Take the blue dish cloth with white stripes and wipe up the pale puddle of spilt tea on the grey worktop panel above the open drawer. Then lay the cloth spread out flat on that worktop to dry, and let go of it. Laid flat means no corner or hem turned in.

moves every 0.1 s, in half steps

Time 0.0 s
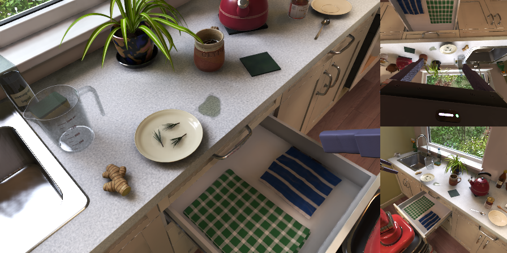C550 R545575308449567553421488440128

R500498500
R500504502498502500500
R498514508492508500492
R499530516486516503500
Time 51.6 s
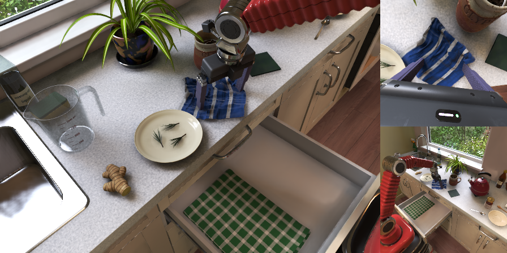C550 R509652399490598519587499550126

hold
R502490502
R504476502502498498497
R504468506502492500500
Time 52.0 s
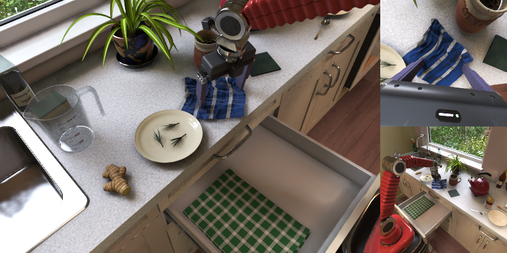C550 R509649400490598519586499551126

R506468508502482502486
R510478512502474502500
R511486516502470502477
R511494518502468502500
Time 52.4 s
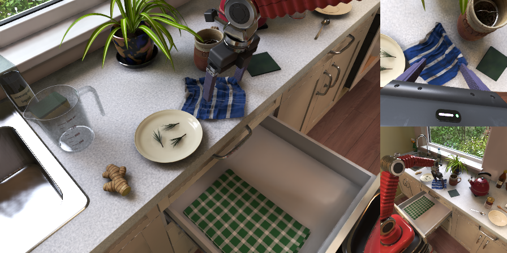C550 R511646403485597518575499567107

R513498516502466502482
R513498516502466502500
R511496516502468504492
R511496516502470504500
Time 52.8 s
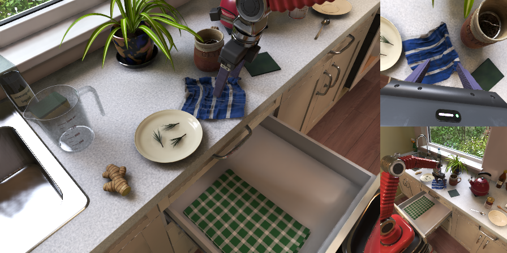C550 R513646406478597515556500583086

R511498516502472502497
R508498512502476500500
R506498506500484502500
hold
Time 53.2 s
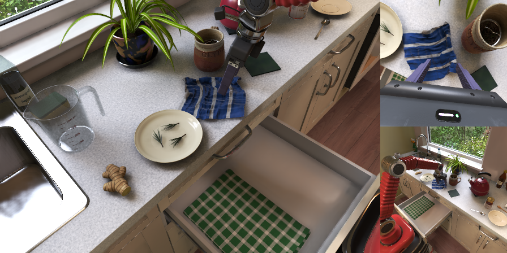C550 R515646408475596512543500590083

R502498502500498500500
hold
hold
R500508498
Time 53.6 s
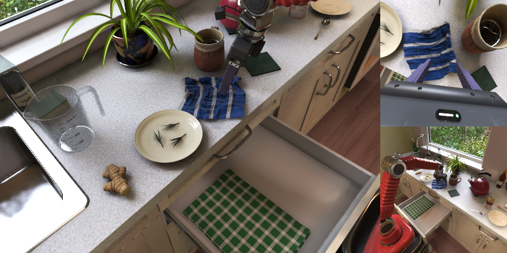C550 R515646408475596512542500591083

R502518498
R502522498
R500520498
R500518498
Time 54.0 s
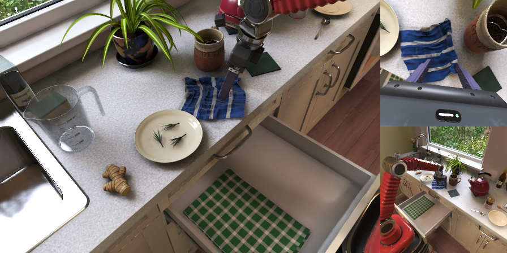C550 R515651408475596512542500591083

R502516500500500500508
R502508500
hold
hold
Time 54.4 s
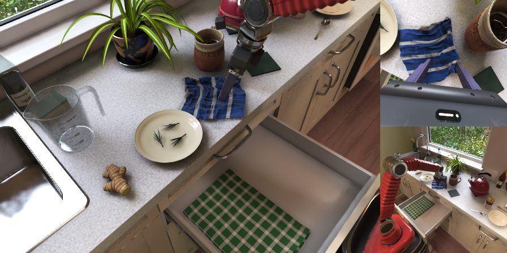C550 R515652408475596511542500591083

hold
hold
hold
hold
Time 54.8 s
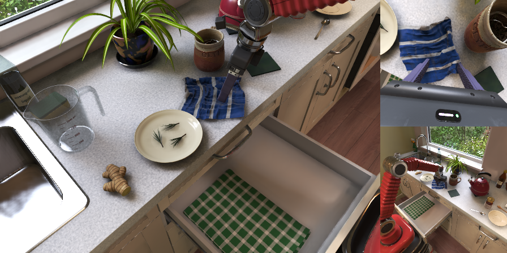C550 R515652408475596511542500591091

R500504500500500500507
R502504502
R504504506502500498508
R504504508
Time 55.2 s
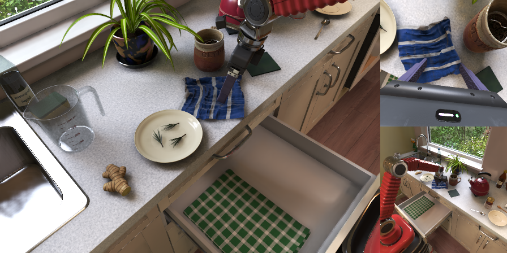C550 R515652409475596512542500591106

R504504506500500500508
R506504510
R504504508502500498507
R504504508
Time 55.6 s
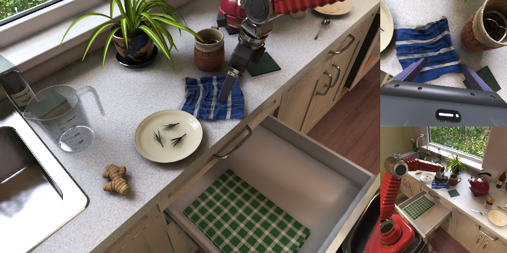C550 R516652411475596511542500591121

R504504506
R504504508
R504504508
R504504506
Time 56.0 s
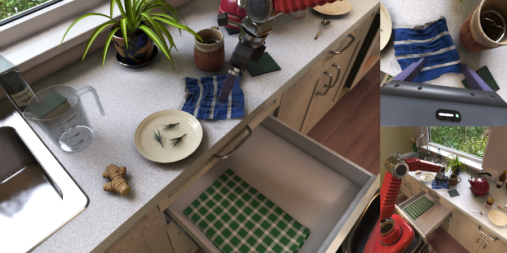C550 R517652412475596511542501591121

hold
hold
hold
R502490502
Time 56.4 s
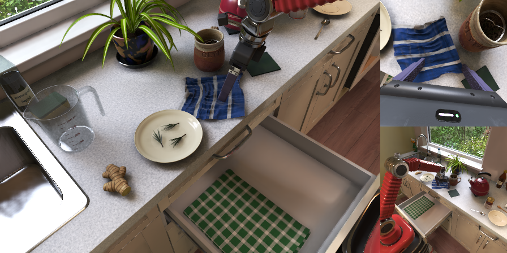C550 R517652412475596511542501591121

R502476502502498500490
R494462498508490500490
R484462493514482497460
R476470489520472495460
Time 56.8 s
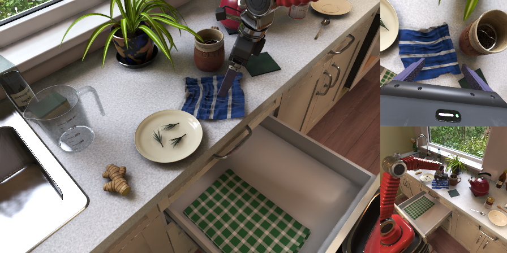C550 R515646411475596515533494594116

R470480487524466495460
R468486487526462495460
R468488487526462495460
R468490491528462495460
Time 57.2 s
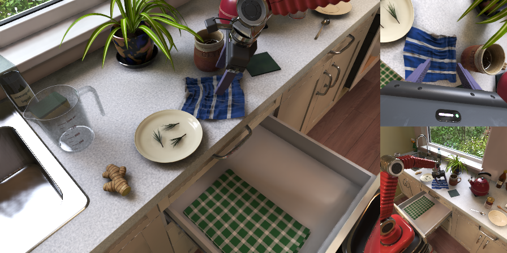C550 R508643409473593526506475597081

R468492495528462495460
R470494497526462495460
R470494501528462495460
R470496503528462495460
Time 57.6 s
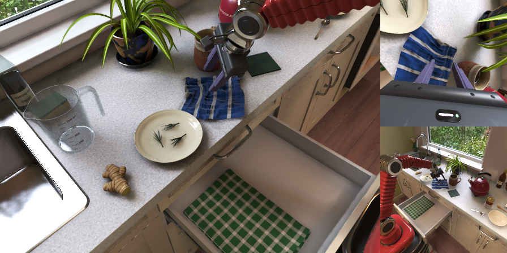C550 R502642409468588535481458589058

R470496505528464495460
R470496509528464495460
R470498507528462495460
R472500507526466495500
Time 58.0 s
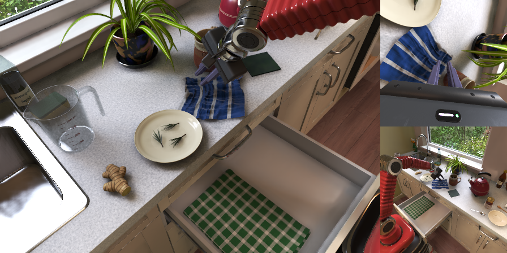C550 R495642410461582542456443570022

R476500509524470497500
R482500507518478497500
R490498504512486500500
R494496502506492500500
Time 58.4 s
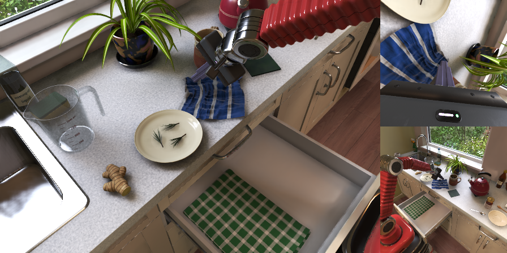C550 R491643412455577546444436552000

hold
hold
R502498500
hold
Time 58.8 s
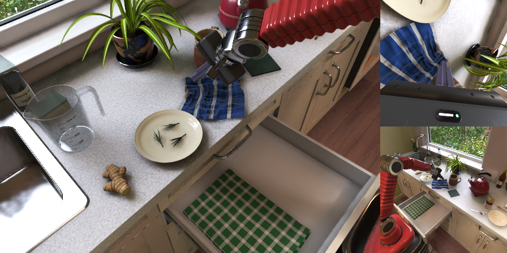C550 R491643412455576546443436551000

hold
R492502508502504502500
R485506519504506502500
R477512527508508502500
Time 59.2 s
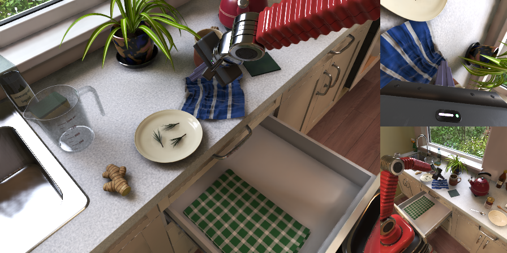C550 R489644415455575549445434552000

R473514533510510504500
R473516531508510504500
R479516527508508504500
R487516515
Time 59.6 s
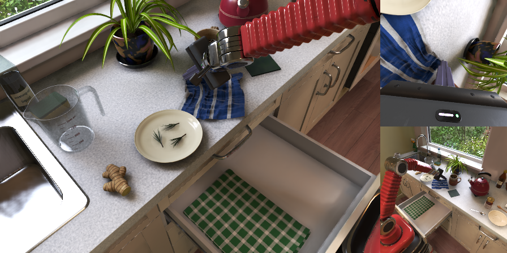C550 R484648421457571555450430551000

R494516506
R498514504
R498512506
R496504508
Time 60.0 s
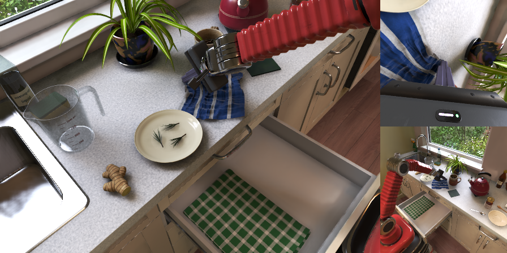C550 R483651422457571556450429551000

R495502514
R493500518
R491500518
R491500518
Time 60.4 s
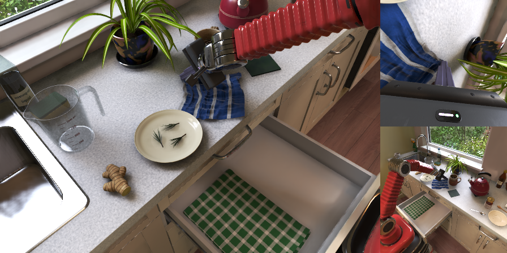C550 R481651425457571556450429551000

R493500518
R493500518
R493500516
R496500510
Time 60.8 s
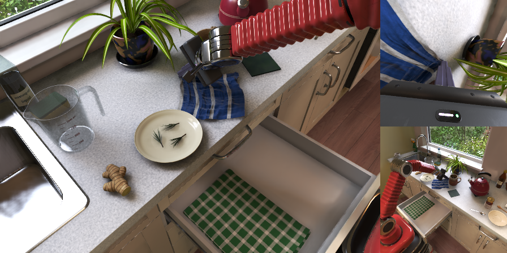C550 R480651429457571556450429551000

hold
hold
R502490500
R504480494
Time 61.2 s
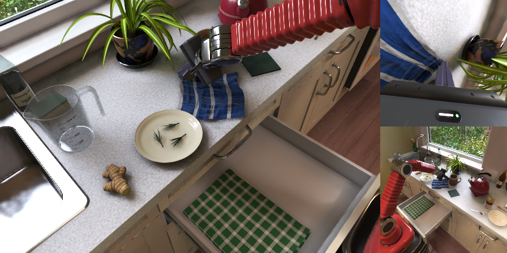C550 R480650429457571556450430551000

R503476484498498500500
R501478472498494500500
R499482462496490498500
R498486454492486496500
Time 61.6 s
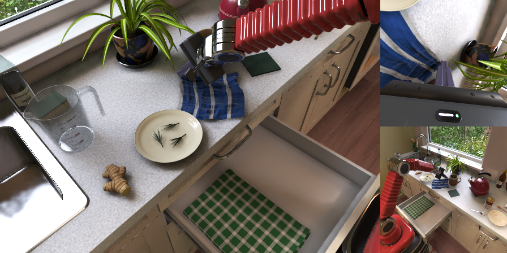C550 R480647422455572552447431550000

R498488458492482496500
R501494462492478494500
R501496468492476492500
R501494474492474492500
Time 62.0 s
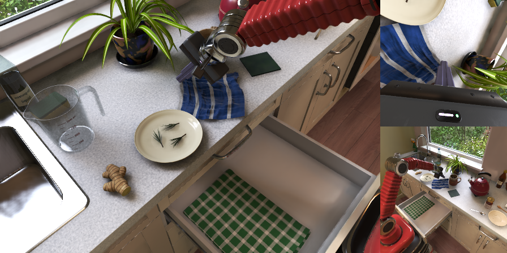C550 R480646415451577541438436545000

R503496476492472492500
R503496476492472492500
R501496480492474492500
R501496486494480494500
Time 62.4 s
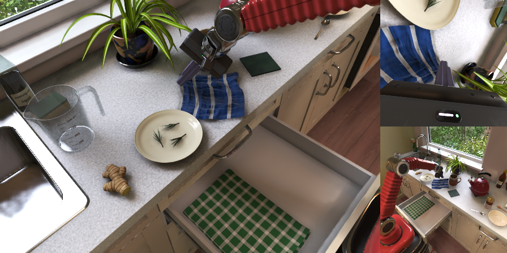C550 R480645410449582525426443535000

R502498490496488496500
R502498494498494498500
hold
hold
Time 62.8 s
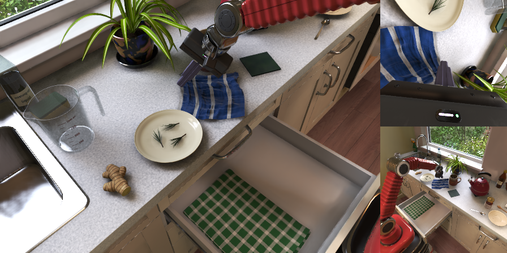C550 R480645409449583522424444533000

R504498502506500496500
R508498506512498492500
R512498508522496487500
R516498509527496481500
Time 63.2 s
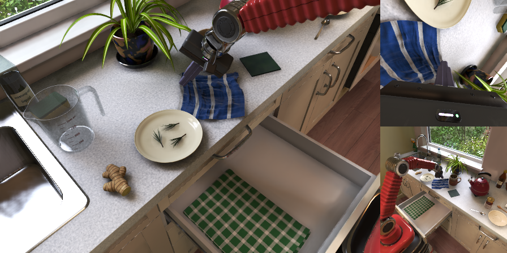C550 R482645410453584528420446527000

R520498509533496477500
R522498513535496477500
R522498513535494477500
R522498513537494475500
